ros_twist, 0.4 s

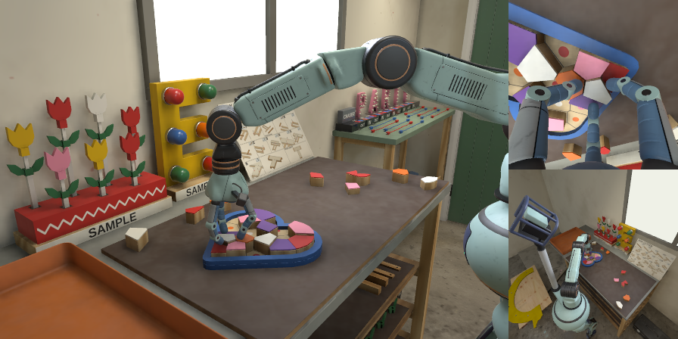R 499 448 66, 0 0 -100, 84 55 0, 40, tips 0 -26 146, 25 15 147, -24 14 146. Base. Camera -68 1036 481, 61 -73 -31, -77 -64 -2

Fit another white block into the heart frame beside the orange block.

twist: {linear: {x: -0.001, y: -0.002, z: 0.024}, angular: {x: 0.00, y: 0.00, z: 0.01}}
gripper: {position: 0.045}
thumb: {thumb_x: 0.000, thumb_y: -0.006, thumb_z: -0.001}
index: {index_x: -0.002, index_y: -0.001, index_z: 0.001}
middle: {middle_x: -0.002, middle_y: 0.000, middle_z: 0.000}
cmd_vel: {linear: {x: 0.000, y: 0.000}, angular: {z: 0.000}}
